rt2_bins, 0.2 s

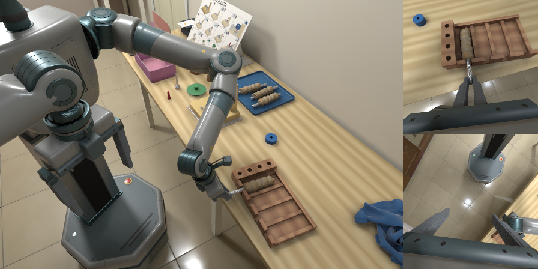R 496 -165 397, 0 0 -100, 0 100 0, 128. L 624 154 32, 26 36 -90, 82 -58 1, 13. Base. Camera 857 -304 872, -41 56 -72, 83 56 -3

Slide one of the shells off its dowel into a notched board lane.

0 128 128 128 128 128 128 0 109 101 128 128 128 128 235 128 128 128
